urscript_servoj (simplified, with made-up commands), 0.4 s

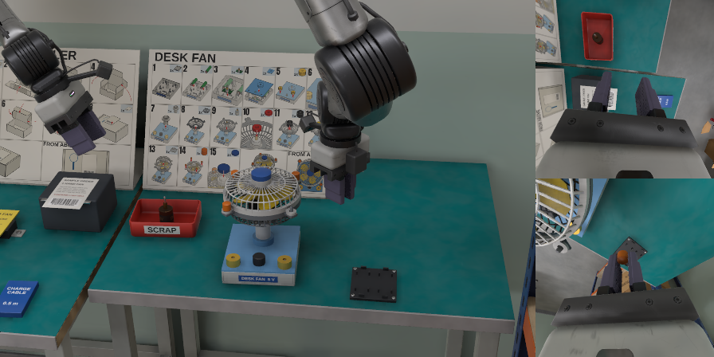R joints 9 42 -66 98 27 -64 -38, 261 -234 155, 1 0 -100, 99 10 1, 14. L joints -29 39 -79 113 -49 -53 53, -54 88 231, 34 -33 -88, -74 -68 -4, 40. Torso joints 730. Base. Camera -536 -1153 873, 50 71 -49, 81 -59 -3
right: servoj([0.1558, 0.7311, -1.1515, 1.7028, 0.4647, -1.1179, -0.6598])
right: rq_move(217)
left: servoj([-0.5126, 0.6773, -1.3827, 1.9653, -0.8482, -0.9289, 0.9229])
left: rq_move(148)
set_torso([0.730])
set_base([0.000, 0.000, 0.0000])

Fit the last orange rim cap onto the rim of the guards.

right: servoj([0.0181, 0.7983, -1.1663, 1.9218, 0.3269, -1.1907, -0.4903])
right: rq_move(255)
left: servoj([-0.5132, 0.6773, -1.3827, 1.9657, -0.8488, -0.9303, 0.9227])
set_base([0.000, 0.000, -0.0003])
